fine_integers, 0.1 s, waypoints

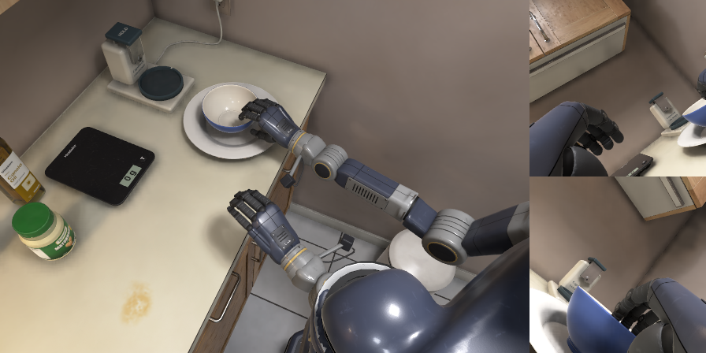R 657 131 58, 73 36 -58, 47 35 81, 37, tips 15 20 124, 21 72 125, 5 72 125, -13 72 121, -27 75 109. L 401 225 106, 77 29 -57, -54 -20 -82, 50, tips 15 -14 124, 21 -79 125, 3 -80 125, -13 -80 122, -28 -82 109. Camera 47 369 837, 48 -23 -84, -37 -93 5
65664,13119,5788,11621,21081,10155,3678,1511,2045,12387,2137,7209,12493,455,7238,12513,-1268,7224,12134,-2742,7493,10925,40136,22480,10633,-18569,12937,-6699,4997,1515,-1438,12429,2080,-7904,12514,346,-7966,12489,-1289,-7952,12164,-2753,-8220,10878

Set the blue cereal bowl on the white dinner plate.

65235,12916,6481,11658,21115,10070,3689,1499,2147,12390,2134,7152,12491,459,7250,12509,-1266,7247,12139,-2738,7456,10944,40236,22488,10609,-18547,12920,-6699,5009,1523,-1423,12429,2076,-7911,12511,350,-7974,12485,-1286,-7973,12167,-2744,-8228,10874
